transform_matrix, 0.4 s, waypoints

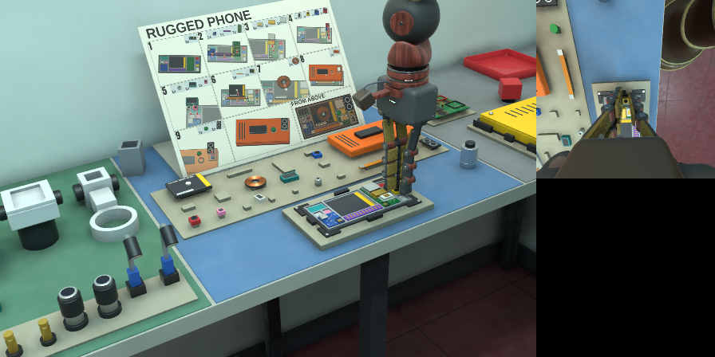R 381 275 35, 0 0 -100, -99 -11 0, 12. Camera -375 778 545, 83 -29 -48, -36 -93 -6
matrix: 0.111 -0.994 0.004 0.381 -0.994 -0.111 0.004 0.275 -0.003 -0.005 -1.000 0.035; gripper: 0.012

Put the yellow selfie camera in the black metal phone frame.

matrix: 0.112 -0.994 0.005 0.382 -0.994 -0.112 0.004 0.275 -0.003 -0.006 -1.000 0.034; gripper: 0.017
